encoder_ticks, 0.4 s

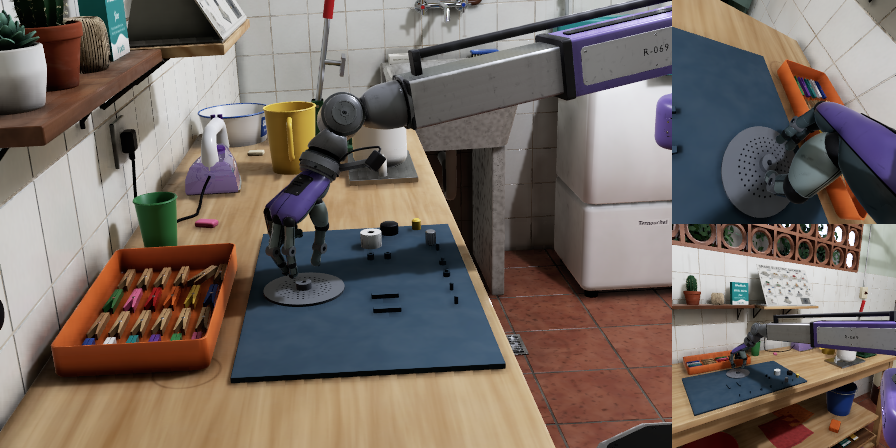R joints 17 83 230 22 -52 -40, 827 -172 53, -1 0 -100, 97 22 -1, 37, tips 15 21 122, 24 74 123, 6 73 123, -8 32 78, -18 32 70. Torso joints 687. Base. Camera 1371 894 513, -47 -82 -32, -86 51 -6
2247,2988,230,2304,1456,1598,37,15,21,122,24,74,123,6,73,123,-8,32,78,-18,32,70,687,0,0,2048

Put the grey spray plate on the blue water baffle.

2247,2979,232,2307,1464,1594,37,15,22,122,24,74,123,6,73,123,-8,31,78,-18,33,70,687,0,0,2048
